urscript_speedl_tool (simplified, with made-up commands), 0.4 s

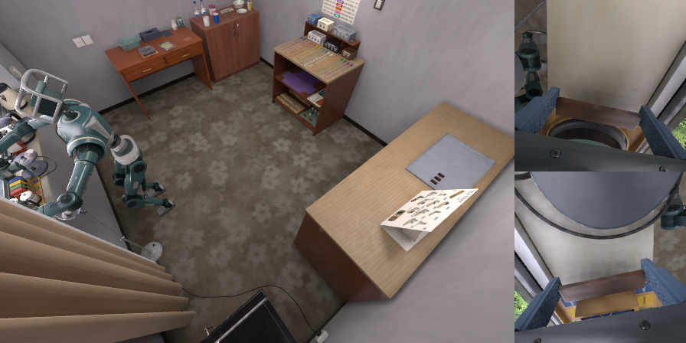R -1546 1134 697, 14 97 -18, 80 0 60, 100. L -1301 1133 371, -14 97 18, -79 0 -61, 100. Base. Camera 1298, -2 84 54, 100 3 0

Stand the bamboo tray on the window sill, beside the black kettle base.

right: speedl(in_tool([0.003, 0.000, 0.009, 0.00, 0.00, 0.00]), a=5)
right: rq_move(51)
left: speedl(in_tool([0.004, 0.002, 0.009, 0.00, 0.00, 0.00]), a=5)
left: rq_move(52)
set_base([0.000, 0.000, 0.000])
